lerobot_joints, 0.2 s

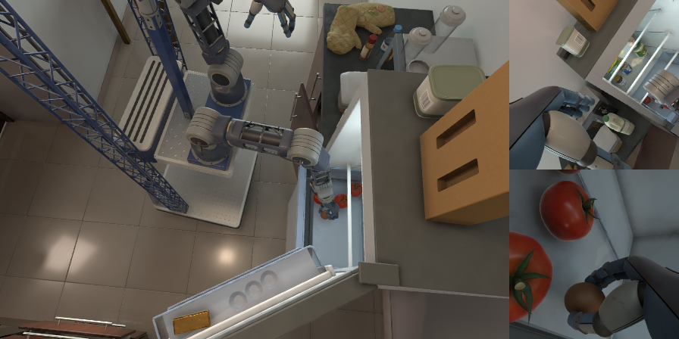R joints 5 71 3 95 57 -31 -63, 740 -239 48, -17 -39 -91, 98 -20 -10, 37, tips 13 14 104, 20 63 106, 5 64 105, -8 34 49. L joints -4 -17 30 63 -12 101 29, 390 -35 857, 0 0 -100, -100 0 0, 81, tips 13 10 103, 18 -89 104, 3 -89 105, -11 -90 102. Torso joints 719. Camera 487 -585 1413, -8 33 -94, 97 23 0
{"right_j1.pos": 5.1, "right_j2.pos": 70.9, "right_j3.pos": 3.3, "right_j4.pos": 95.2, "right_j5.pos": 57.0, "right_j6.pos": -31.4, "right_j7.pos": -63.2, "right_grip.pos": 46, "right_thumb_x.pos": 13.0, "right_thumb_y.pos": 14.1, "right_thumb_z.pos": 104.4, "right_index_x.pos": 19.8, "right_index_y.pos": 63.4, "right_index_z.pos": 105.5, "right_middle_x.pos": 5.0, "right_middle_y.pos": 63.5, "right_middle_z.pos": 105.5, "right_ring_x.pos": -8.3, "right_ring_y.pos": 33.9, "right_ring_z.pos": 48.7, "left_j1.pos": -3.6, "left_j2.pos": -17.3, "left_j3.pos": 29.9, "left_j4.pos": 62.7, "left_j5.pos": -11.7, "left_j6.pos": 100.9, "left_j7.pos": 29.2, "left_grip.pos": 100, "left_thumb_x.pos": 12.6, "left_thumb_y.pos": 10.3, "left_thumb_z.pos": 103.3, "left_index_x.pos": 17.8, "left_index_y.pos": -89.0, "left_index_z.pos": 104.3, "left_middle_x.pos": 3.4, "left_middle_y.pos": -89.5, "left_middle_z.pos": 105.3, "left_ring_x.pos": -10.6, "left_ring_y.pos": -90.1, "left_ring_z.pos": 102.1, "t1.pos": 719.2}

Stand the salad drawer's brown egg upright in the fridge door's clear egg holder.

{"right_j1.pos": 6.7, "right_j2.pos": 67.2, "right_j3.pos": 3.4, "right_j4.pos": 98.7, "right_j5.pos": 55.0, "right_j6.pos": -29.9, "right_j7.pos": -62.6, "right_grip.pos": 28, "right_thumb_x.pos": 13.6, "right_thumb_y.pos": 25.0, "right_thumb_z.pos": 102.6, "right_index_x.pos": 19.0, "right_index_y.pos": 56.8, "right_index_z.pos": 104.6, "right_middle_x.pos": 5.0, "right_middle_y.pos": 57.0, "right_middle_z.pos": 104.2, "right_ring_x.pos": -8.3, "right_ring_y.pos": 35.0, "right_ring_z.pos": 47.0, "left_j1.pos": -3.6, "left_j2.pos": -17.3, "left_j3.pos": 29.9, "left_j4.pos": 62.8, "left_j5.pos": -11.7, "left_j6.pos": 100.9, "left_j7.pos": 29.2, "left_grip.pos": 100, "left_thumb_x.pos": 12.6, "left_thumb_y.pos": 10.3, "left_thumb_z.pos": 103.3, "left_index_x.pos": 17.8, "left_index_y.pos": -89.0, "left_index_z.pos": 104.3, "left_middle_x.pos": 3.4, "left_middle_y.pos": -89.5, "left_middle_z.pos": 105.3, "left_ring_x.pos": -10.6, "left_ring_y.pos": -90.1, "left_ring_z.pos": 102.1, "t1.pos": 719.3}
